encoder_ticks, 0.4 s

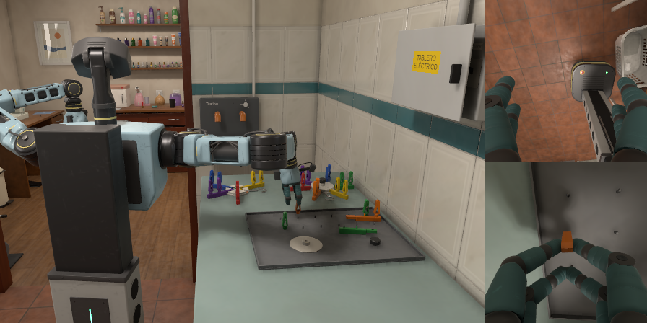R joints 77 128 -85 124 -94 74 -9, 254 -553 75, 12 -14 -98, -99 -13 -10, 5, tips 19 -9 130, 19 12 130, -19 5 128, -19 -5 128. L joints 138 65 -118 113 113 -98 134, 407 283 225, 0 0 -100, 0 -100 0, 112, tips 19 66 131, 19 -66 131, -19 -66 131, -19 66 131. Torso joints 703. Base. Camera -996 -483 582, 96 8 -28, 8 -100 -1
2923,3504,1080,3455,974,2885,1943,5,19,-9,130,19,12,130,-19,5,128,-19,-5,128,3614,2790,704,3330,3338,937,3576,112,19,66,131,19,-66,131,-19,-66,131,-19,66,131,703,0,0,2048

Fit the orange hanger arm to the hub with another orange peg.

2936,3494,1216,3372,1051,3016,1930,0,19,12,117,19,-23,106,-19,-23,108,-19,23,108,3614,2789,705,3330,3338,937,3576,112,19,66,131,19,-66,131,-19,-66,131,-19,66,131,703,0,0,2048
